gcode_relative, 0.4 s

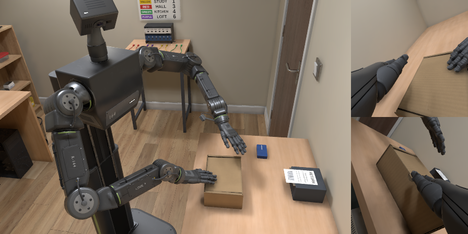R 415 24 51, 11 15 -98, 61 77 19, 25, tips 46 87 62, 22 121 81, 3 129 85, -15 122 82, -33 103 72. L 470 208 124, 10 -32 -94, -88 42 -24, 24, tips 46 -87 63, 22 -119 84, 4 -129 86, -15 -122 82, -33 -104 71. Base. Camera 805 -687 912, -46 71 -54, 86 51 -6

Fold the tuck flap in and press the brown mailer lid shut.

T1 G91 G1 X0.3 Y-0.3 Z21.3 A0.0 B0.0 C0.0 S23.9
T1 M100 (middle) 0.7 -0.5 -0.9
T1 M100 (ring) 0.0 -0.3 1.3
T2 G91 G1 X-5.3 Y7.8 Z12.6 A0.0 B0.0 C0.0 S24.9
